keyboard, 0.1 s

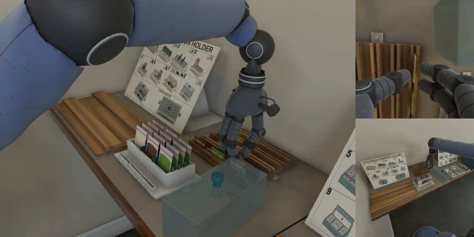R 153 448 731, -8 100 -4, -83 -8 -55, 12, tips 0 -18 176, 15 16 178, -15 16 178. Base. Camera 518, 0 44 90, 100 1 0

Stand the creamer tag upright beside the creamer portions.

> a1 f8
